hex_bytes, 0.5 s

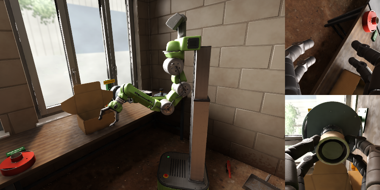R -164 455 1454, -69 2 72, 1 100 -1, 41, tips 19 -28 146, 18 29 146, -18 30 146, -18 -29 146. L -263 443 892, -59 75 -30, -80 -59 10, 68, tips 18 42 146, 18 -42 147, -18 -42 147, -18 41 146. Base. Camera 654, -2 29 96, 100 5 0

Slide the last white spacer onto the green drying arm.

7F47EBA13800800800CB480D8067F97E67FF7F47E680F80C80D8008008057FE80180080080076B800800800800800800800800800800800800800800800
